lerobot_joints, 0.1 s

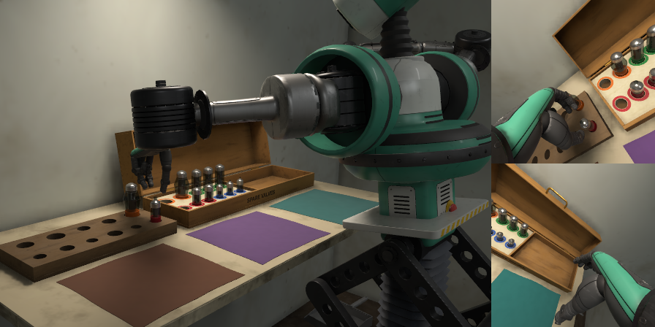R joints 12 111 6 127 87 -57 45, 459 -305 1039, 0 0 -100, 100 0 0, 96, tips 15 -12 123, 21 106 124, 4 106 125, -13 107 122, -28 104 102. L joints 89 68 -87 116 53 -65 59, 533 245 904, 1 0 -100, -100 -5 -1, 43, tips 15 -18 124, 24 -75 125, 6 -76 125, -10 -40 66, -22 -39 59. Torso joints 224. Base. Camera -399 932 1209, 66 -72 -21, -73 -68 2
{"right_j1.pos": 12.3, "right_j2.pos": 110.8, "right_j3.pos": 6.1, "right_j4.pos": 127.0, "right_j5.pos": 87.3, "right_j6.pos": -56.8, "right_j7.pos": 45.1, "right_grip.pos": 100, "right_thumb_x.pos": 14.9, "right_thumb_y.pos": -12.0, "right_thumb_z.pos": 123.1, "right_index_x.pos": 21.1, "right_index_y.pos": 105.6, "right_index_z.pos": 124.2, "right_middle_x.pos": 3.9, "right_middle_y.pos": 106.3, "right_middle_z.pos": 125.3, "right_ring_x.pos": -12.6, "right_ring_y.pos": 106.7, "right_ring_z.pos": 121.6, "right_little_x.pos": -28.2, "right_little_y.pos": 104.3, "right_little_z.pos": 102.2, "left_j1.pos": 89.3, "left_j2.pos": 67.9, "left_j3.pos": -87.1, "left_j4.pos": 116.3, "left_j5.pos": 52.9, "left_j6.pos": -64.8, "left_j7.pos": 59.2, "left_grip.pos": 44, "left_thumb_x.pos": 15.2, "left_thumb_y.pos": -17.7, "left_thumb_z.pos": 124.4, "left_index_x.pos": 24.1, "left_index_y.pos": -75.1, "left_index_z.pos": 124.9, "left_middle_x.pos": 5.8, "left_middle_y.pos": -75.7, "left_middle_z.pos": 125.4, "left_ring_x.pos": -9.8, "left_ring_y.pos": -40.4, "left_ring_z.pos": 65.8, "left_little_x.pos": -21.7, "left_little_y.pos": -39.4, "left_little_z.pos": 59.2, "t1.pos": 224.3, "forward.pos": 0.0, "left.pos": 0.0, "turn_left.pos": 0.0}

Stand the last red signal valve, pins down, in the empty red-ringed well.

{"right_j1.pos": 12.5, "right_j2.pos": 110.8, "right_j3.pos": 6.1, "right_j4.pos": 127.0, "right_j5.pos": 87.3, "right_j6.pos": -56.9, "right_j7.pos": 45.1, "right_grip.pos": 100, "right_thumb_x.pos": 14.9, "right_thumb_y.pos": -12.0, "right_thumb_z.pos": 123.1, "right_index_x.pos": 21.1, "right_index_y.pos": 105.6, "right_index_z.pos": 124.3, "right_middle_x.pos": 3.9, "right_middle_y.pos": 106.3, "right_middle_z.pos": 125.3, "right_ring_x.pos": -12.6, "right_ring_y.pos": 106.7, "right_ring_z.pos": 121.6, "right_little_x.pos": -28.2, "right_little_y.pos": 104.3, "right_little_z.pos": 102.2, "left_j1.pos": 85.7, "left_j2.pos": 67.2, "left_j3.pos": -88.4, "left_j4.pos": 115.2, "left_j5.pos": 48.7, "left_j6.pos": -61.8, "left_j7.pos": 61.4, "left_grip.pos": 44, "left_thumb_x.pos": 15.3, "left_thumb_y.pos": -17.5, "left_thumb_z.pos": 124.4, "left_index_x.pos": 24.1, "left_index_y.pos": -75.1, "left_index_z.pos": 124.9, "left_middle_x.pos": 5.8, "left_middle_y.pos": -75.8, "left_middle_z.pos": 125.4, "left_ring_x.pos": -9.9, "left_ring_y.pos": -40.1, "left_ring_z.pos": 65.5, "left_little_x.pos": -21.6, "left_little_y.pos": -39.4, "left_little_z.pos": 59.2, "t1.pos": 224.4, "forward.pos": 0.2, "left.pos": -0.1, "turn_left.pos": 0.0}
